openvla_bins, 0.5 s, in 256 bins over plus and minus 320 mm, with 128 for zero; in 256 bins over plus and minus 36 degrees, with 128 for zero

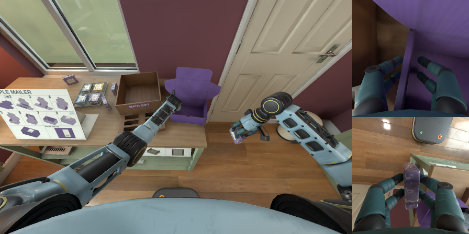R 309 79 576, -13 56 81, -98 5 -20, 20, tips 19 -18 131, 19 18 131, -19 18 131, -19 -18 131. L -12 -71 813, 0 1 100, 100 -1 0, 27, tips 19 22 131, 19 -22 131, -19 -27 130, -19 22 131. Base. Head 0 54. Camera 1477, 0 -58 -82

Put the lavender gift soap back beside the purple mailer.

128 128 128 128 128 128 12 128 128 128 128 128 128 128 128 128 128 128 128 126 118 94 126 129 130 102 128 132 128 128 124 128 128 126 128 128 132 128 128 128 128 128 128
